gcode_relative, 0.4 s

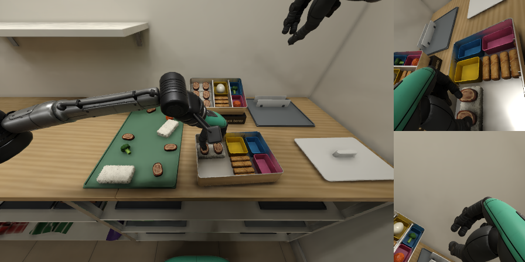R 526 -221 362, 57 0 -82, 82 0 57, 14, tips 15 32 124, 24 62 126, 7 62 125, -10 40 66, -21 40 59. L 435 -48 90, 6 4 -100, -55 83 0, 20, tips 15 -22 124, 15 -71 125, 6 -43 74, -10 -40 66, -22 -39 60. Base. Head 0 34. Camera 153 -1 400, 74 -1 -67, -1 -100 0

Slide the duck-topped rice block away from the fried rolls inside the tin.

T1 G91 G1 X0.0 Y0.0 Z0.0 A0.0 B0.0 C0.0 S15.0
T2 G91 G1 X-9.8 Y-6.3 Z-2.0 A-1.4 B2.5 C-21.0 S19.6
